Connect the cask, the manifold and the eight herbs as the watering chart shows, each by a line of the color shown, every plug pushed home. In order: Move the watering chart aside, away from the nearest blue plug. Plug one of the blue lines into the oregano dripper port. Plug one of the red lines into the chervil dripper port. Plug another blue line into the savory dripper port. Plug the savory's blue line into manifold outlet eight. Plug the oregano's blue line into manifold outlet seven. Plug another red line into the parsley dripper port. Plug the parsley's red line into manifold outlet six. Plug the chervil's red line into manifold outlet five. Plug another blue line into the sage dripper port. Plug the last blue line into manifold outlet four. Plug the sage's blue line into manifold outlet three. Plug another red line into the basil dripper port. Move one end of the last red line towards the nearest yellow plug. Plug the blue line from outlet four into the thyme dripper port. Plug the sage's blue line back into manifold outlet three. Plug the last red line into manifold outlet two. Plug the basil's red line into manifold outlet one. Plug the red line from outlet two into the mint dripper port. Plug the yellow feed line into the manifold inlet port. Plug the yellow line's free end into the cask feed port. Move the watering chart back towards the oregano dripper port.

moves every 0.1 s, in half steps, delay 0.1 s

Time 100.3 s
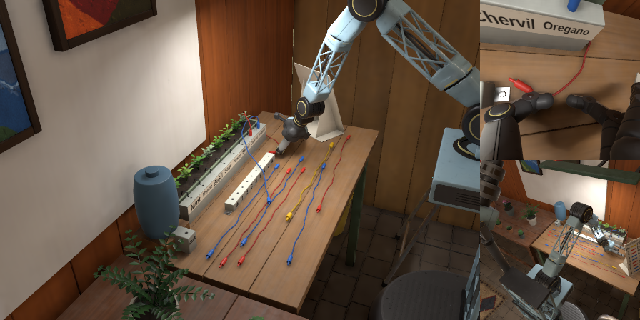C531 R537739666467584543551478583020t500477658i530624657m500521660r470625657e595577601

R531498493
R509488498
R498466501t500499501
R496448501t500501500
R500458500t500501499
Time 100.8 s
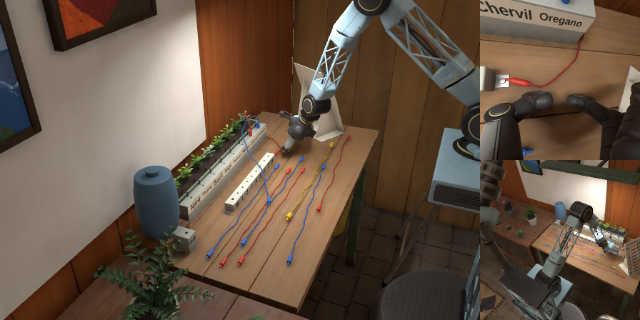C531 R542735665468584543551477583021t500476659i530624657m500521660r470625657e600573602

hold
R499500502t500501499
hold
hold
hold
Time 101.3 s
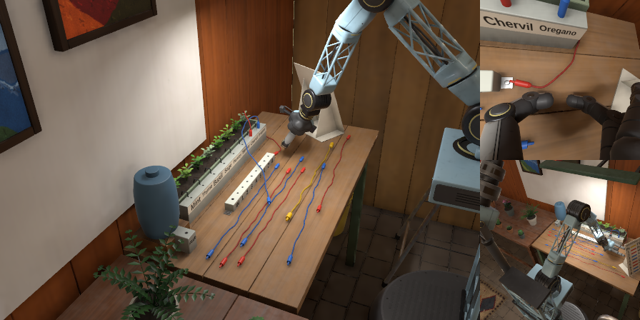C531 R542731665468584543551477583020t500477658i530624657m500521660r470625657e601570598

R500478500501492498500
R501456498502482494500
R504442495503468488500
R505450489505454483500
R511468478506448479500
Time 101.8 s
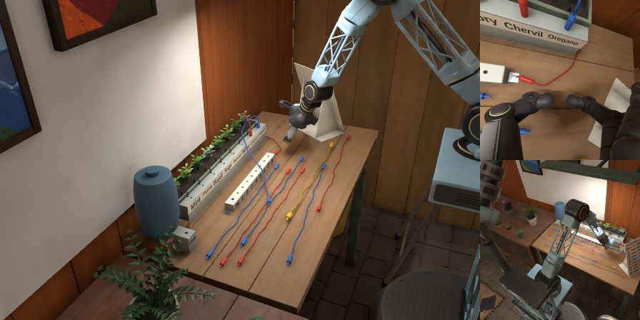C531 R542723664466586539535473590020t500477658i530624657m500521660r470625657e606565596

R516488467506446479500
R516504461504444480500
R516510465503444482500
R519510470502446480500
R518510468500446479500
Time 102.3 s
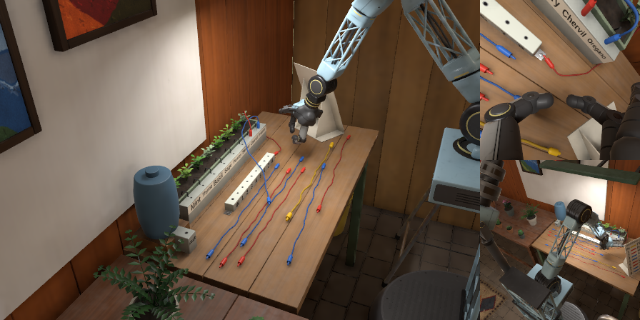C531 R545721656465590527483466592020t500477658i530624657m500521660r470625657e616560600

R516508465499446477500
R518504468497448474500
R513500464498448472500e513500514
R511498462500450473500e505500506
R512506460502450471500e488504492
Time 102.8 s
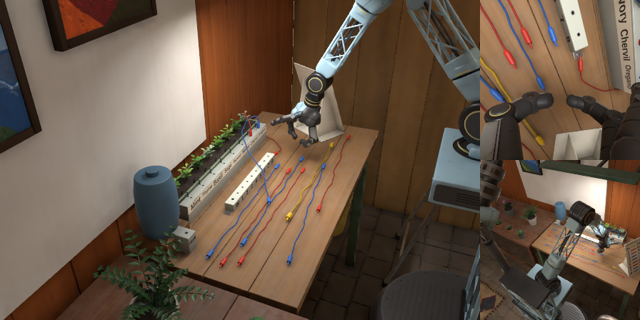C531 R549723646477597512435476572020t500477658i530624657m500521660r470625657e621559605

R509516461505454474500e473508486
R505532474505468483500
R503540488502486492500
R501530498
hold
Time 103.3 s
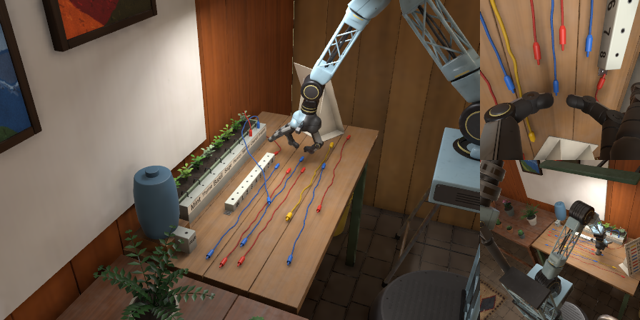C531 R552729640489599510415485551020t500477658i530624657m500521660r470625657e615562604

R500498500
hold
hold
hold
hold
R498526499501506498500
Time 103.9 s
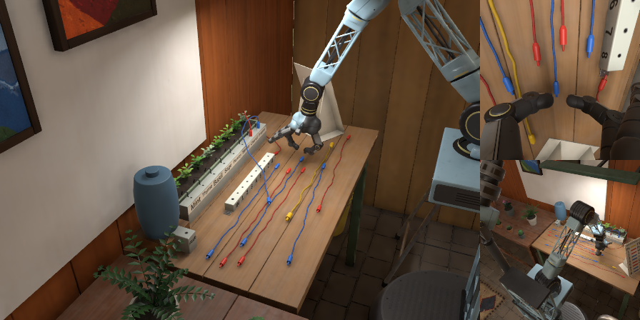C531 R552730640489599510415485551020t500477658i530624657m500521660r470625657e614563604

R497548497501512498500
R495554496
R498538499
R502526499
R500520500
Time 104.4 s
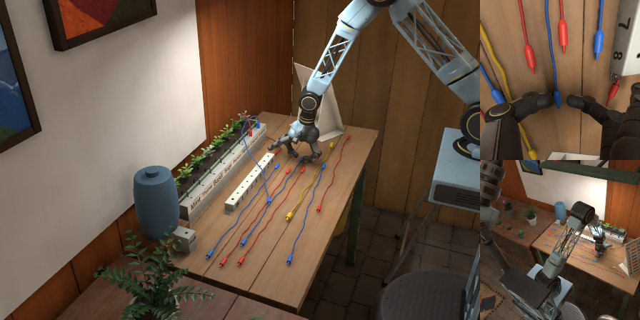C531 R551739639490599511418486555020t500477658i530624657m500521660r470625657e607569605

R500512500
R500506500
hold
Rt500499502
Rm500498500
Rt500503501m500495500
hold
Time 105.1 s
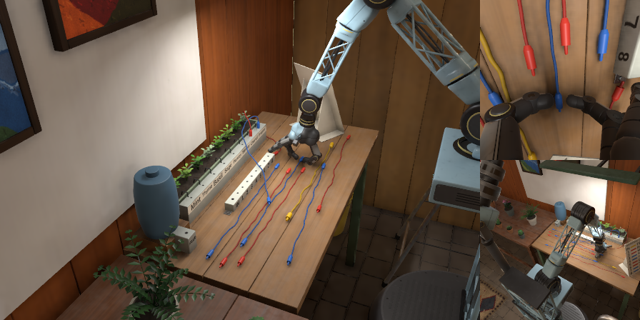C531 R551741639491599511418486555019t500478656i530624657m500521660r470625657e605570605

Rt500503501m500495500
Rt500502501m500495500
Rt500502501m500495500
Rt500502501m500495500
Rt500500501i500500501m500496498r500499501
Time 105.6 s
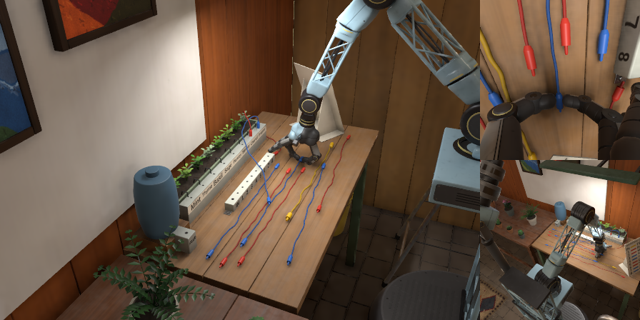C531 R551741639491599511418486555008t500482657i530624657m500514660r470625657e605570605

Rt500505498i500495505m500489493r500494505
Rt500510494i500493506m500482487r500493506
Rt500511494i500491508m500480487r500492506
Rt500512495i500491507m500481489r500492506
Rt500512495i500493505m500480489r500492506
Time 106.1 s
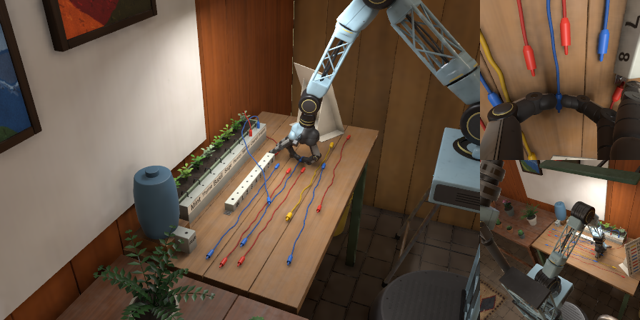C531 R551741639491599511418486555004t500483656i530617664m500511659r470618662e605570605

Rt500512494i500495504m500480488r500492505
Ri500495504r500492505
Rt500513494m500478487r500492505
Ri500497502r500492505
R499496502r500492505
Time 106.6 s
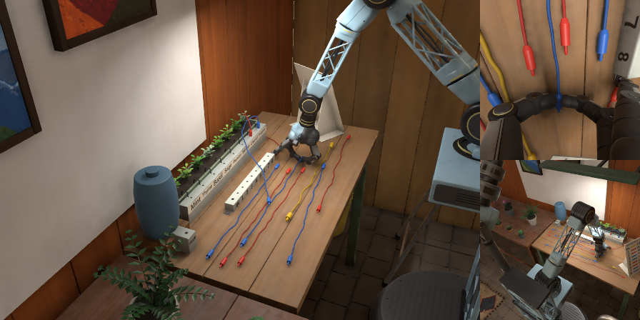C531 R551741639490599511418485555004t500483656i530610669m500511659r470606670e605570605

R499488502i500498501m500478486r500492504
R500478500
R501468498t500514492i500497502
R500460500i500496502r500497501
R500460500
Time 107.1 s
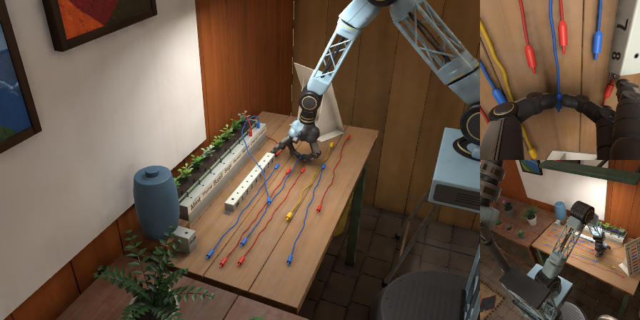C531 R551737639490599511418485555004t500484657i530607670m500511660r470597676e608567604

R500474500
Ri500496502m500477485
R500500500
Ri500495502
hold
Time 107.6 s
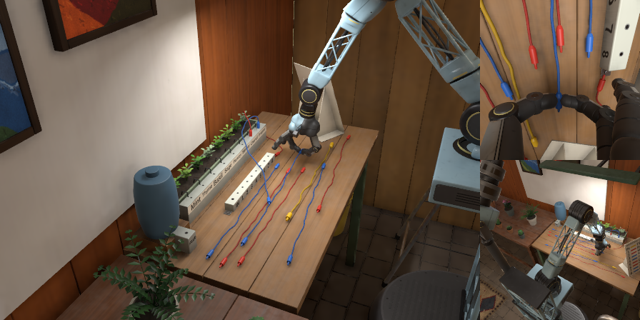C531 R551731639490599511418486555004t500484657i530601674m500511660r470594676e611564603

Ri500496501
R499484498499502502500i500496502
R497456495499508502500
R484440477498516508500
R462444445496528513500
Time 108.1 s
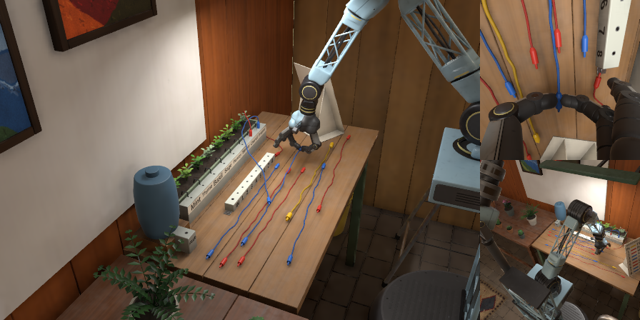C531 R550726639489599511420485558004t500484657i530595676m500511660r470594676e613562601

R446462422494538521500
R439478409495542526500
R446490415494542527500
R451496427495538526500
R456496437497536524500
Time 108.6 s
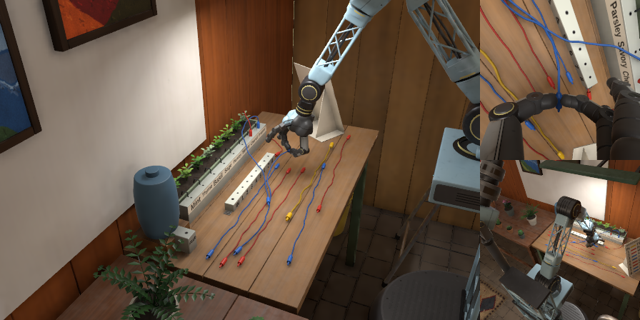C531 R537719619474596513449475582004t500484657i530594677m500511660r470594676e612555586

R458498438497536524500
R457498435497536526500
R456500437494536527500
R450496444495538532500
R446492457494542536500
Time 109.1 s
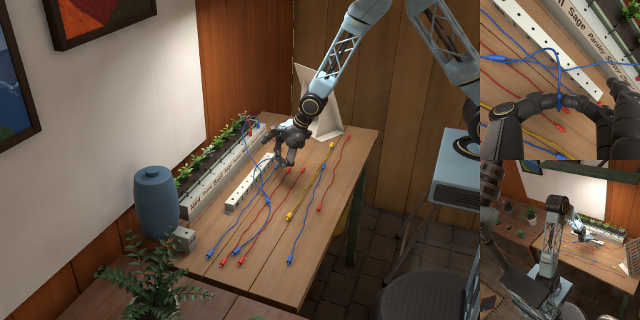C531 R525718603458589520484471594004t500484657i530594677m500511660r470594676e605555568

R450486500494542540500
R459480548495542544500
R465478575497540547500
R465476575498536549500
R465476571502534551500
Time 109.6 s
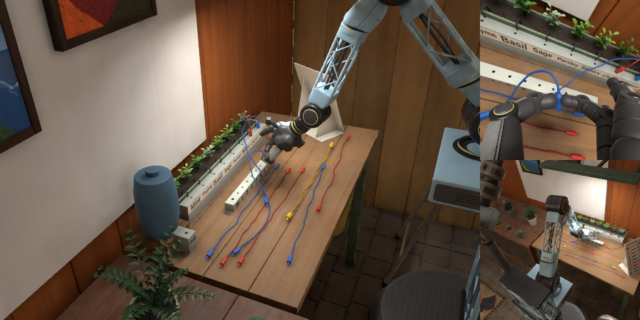C531 R513713610439571536530478593004t500484657i530594677m500511660r470594676e600558566

R465478571506534552500
R463480568509532553500
R464482566513530554500
R461484568518530553500e426584512
R459490569521530550500
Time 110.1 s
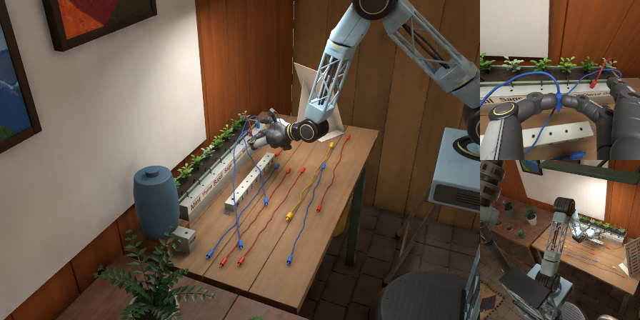C531 R504707628428537559561494579004t500484657i530594677m500511660r470594676e590569575

R458504565522528544500
R464522560522526538500
R472536546518516524500
R479540527509508513500
R492524514505504506500
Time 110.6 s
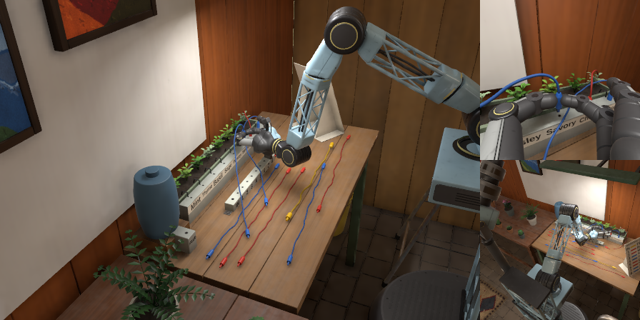C531 R495710643435505576576503565004t500484657i530594677m500511660r470594676e572594577

R498510506
hold
hold
hold
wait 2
R499510504
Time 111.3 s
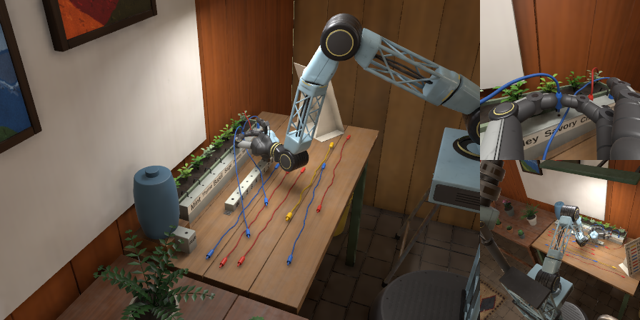C531 R494712644436503577577504564004t500484657i530594677m500511660r470594676e570599578

R496516507
R496518507
R497510503
R499508502
R499508502
